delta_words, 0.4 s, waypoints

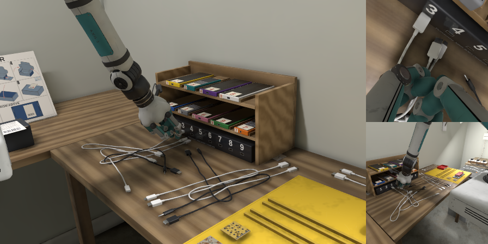R -66 423 1045, 42 86 28, 36 12 -93, 10, tips 0 -6 145, -21 7 90, 12 16 147, 12 1 116, 10 -10 114. Base. Camera 459, -2 34 94, 100 7 0

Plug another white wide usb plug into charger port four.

R near 1 close 7t500502499i501499504m493492497r498491492l504508492 B500500500
